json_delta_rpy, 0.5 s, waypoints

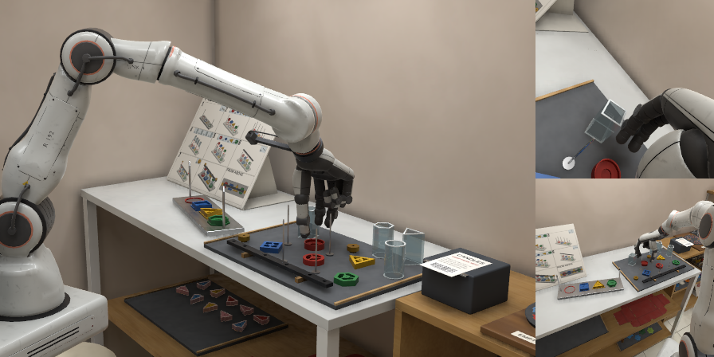R 518 -420 867, 0 0 -100, 100 0 0, 69, tips 21 21 177, 34 112 178, 9 112 178, -14 57 94, -30 55 85. Base. Camera -880 -1125 1350, 84 49 -24, 51 -86 0

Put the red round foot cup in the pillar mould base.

{"arm": {"position": {"x": 0.4, "y": 0.4, "z": -35.3}, "grip": 0.38, "thumb": {"thumb_x": 0.1, "thumb_y": 8.3, "thumb_z": 0.0}, "index": {"index_x": 0.0, "index_y": -11.0, "index_z": 0.0}, "middle": {"middle_x": 0.0, "middle_y": -8.7, "middle_z": 0.0}, "ring": {"ring_x": -0.1, "ring_y": -0.5, "ring_z": -0.9}, "little": {"little_x": -0.4, "little_y": 0.4, "little_z": -0.5}}, "base": {"forward": 0.0, "left": -0.1, "turn_left": 0.0}}
